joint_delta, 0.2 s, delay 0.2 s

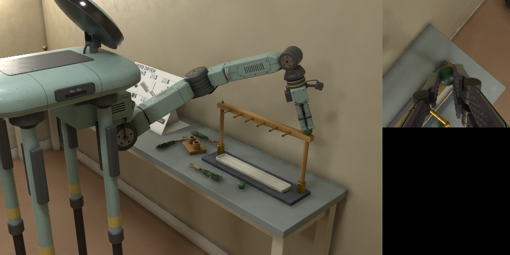R joints 7 111 78 62 83 93 -22, 729 -445 294, 20 -24 -95, -77 -64 0, 19. Torso joints 619. Base. Camera -527 -1239 892, 61 69 -40, 75 -66 1

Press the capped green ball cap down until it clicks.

R503501501494499503503520 B500500500
